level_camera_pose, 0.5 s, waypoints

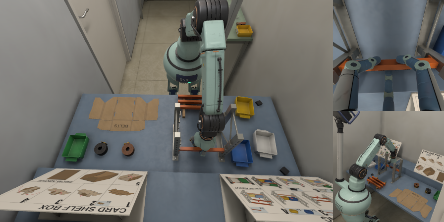R 154 743 231, 1 100 -8, 83 -6 -56, 31, tips 0 -29 146, 26 13 147, -11 7 150. Base. Camera 842, -2 86 52, 100 2 0
R539686308501600492583494444031t500500500i500500500m500500500 B500500500

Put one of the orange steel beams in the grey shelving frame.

R539690308501600493583495445017t500501501i498501500m508495496
